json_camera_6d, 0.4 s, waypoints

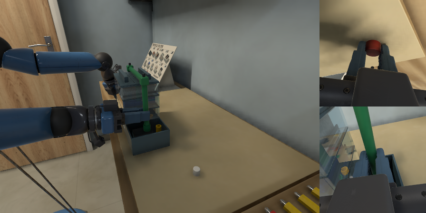R -46 23 482, 93 -7 37, 36 39 -85, 15. L -189 -34 817, 18 65 74, -92 -16 36, 25. Base. Camera 347, -2 -91 -42
{"right": {"position": [-0.046, 0.023, 0.482], "rotation": [0.085, -0.920, -0.384, 0.363, 0.387, -0.848], "gripper": 0.015}, "left": {"position": [-0.189, -0.034, 0.817], "rotation": [-0.353, 0.740, -0.573, -0.919, -0.159, 0.361], "gripper": 0.025}, "base": [0.000, 0.000, 0.000]}

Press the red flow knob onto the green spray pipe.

{"right": {"position": [-0.045, 0.029, 0.485], "rotation": [0.096, -0.921, -0.378, 0.366, 0.386, -0.847], "gripper": 0.000}, "left": {"position": [-0.189, -0.073, 0.800], "rotation": [-0.352, 0.741, -0.572, -0.919, -0.157, 0.362], "gripper": 0.000}, "base": [0.000, 0.000, 0.000]}
